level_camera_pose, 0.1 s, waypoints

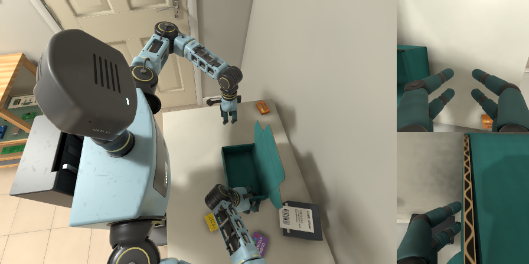R 176 826 132, 67 73 8, -13 0 99, 7, tips 18 -9 128, 19 14 127, -19 12 128, -19 -9 128. L 91 747 475, 3 99 -13, -12 13 98, 27, tips 18 21 131, 19 -22 131, -19 -22 131, -19 22 131. Base. Camera 1659, -5 88 48, 100 6 0
R544707283567573508487500599007t500500500i500500500m500500500r500500500 L523687369503599487488513598027t500500500i500500500m500500500r500500500 B500500500

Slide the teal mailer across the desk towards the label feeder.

R544707283568573508487501599004t500501499i500499500m500487495r500512494 L523687369503599486489514598027t500501501
